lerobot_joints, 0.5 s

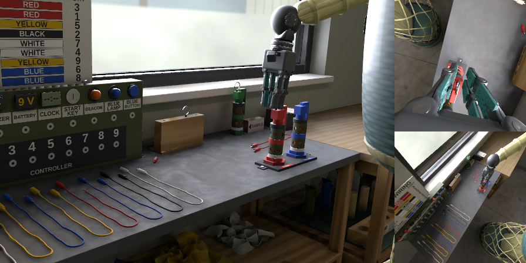R joints 130 75 30 126 -90 -61 -34, 542 -391 202, 2 13 -99, 98 -20 0, 22. Torso joints 844. Base. Camera 5 784 423, 54 -80 -24, -82 -57 5
{"j1.pos": 130.3, "j2.pos": 74.9, "j3.pos": 30.0, "j4.pos": 126.3, "j5.pos": -89.8, "j6.pos": -61.4, "j7.pos": -33.5, "grip.pos": 20, "t1.pos": 844.3, "forward.pos": 0.0, "left.pos": 0.0, "turn_left.pos": 0.0}

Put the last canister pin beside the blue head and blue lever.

{"j1.pos": 134.9, "j2.pos": 74.3, "j3.pos": 31.3, "j4.pos": 126.0, "j5.pos": -85.3, "j6.pos": -65.8, "j7.pos": -34.3, "grip.pos": 20, "t1.pos": 844.3, "forward.pos": 0.0, "left.pos": 0.1, "turn_left.pos": 0.0}
